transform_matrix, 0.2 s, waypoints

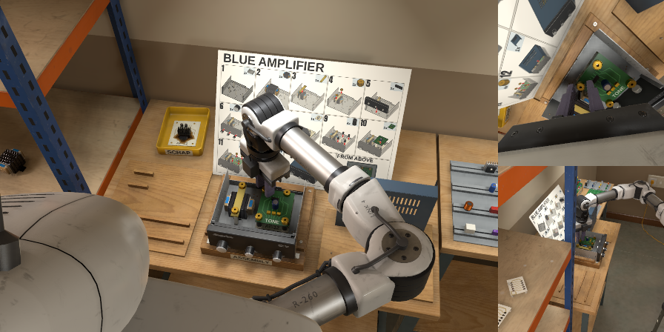R 716 -46 88, 1 1 -100, -67 -74 -1, 22. Base. Camera 75 -190 961, 61 17 -77, 21 -98 -4
matrix: 0.740 -0.673 0.006 0.716 -0.673 -0.740 0.006 -0.046 0.001 -0.009 -1.000 0.088; gripper: 0.022
base: 0.000 0.000 0.000

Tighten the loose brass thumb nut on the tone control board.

matrix: 0.976 -0.217 0.004 0.717 -0.217 -0.976 0.004 -0.046 0.003 -0.005 -1.000 0.088
